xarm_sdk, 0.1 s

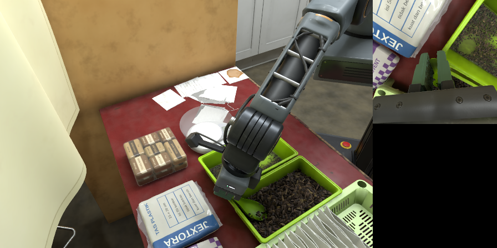R 329 589 773, 26 1 -97, 1 -100 0, 11. Camera 246 921 1281, 32 -67 -67, -93 -35 -8
arm.set_servo_cartesian([328.6, 589.1, 772.7, -179.8, -14.9, 0.6])
arm.set_gripper_position(103)

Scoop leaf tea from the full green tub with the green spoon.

arm.set_gripper_position(0)
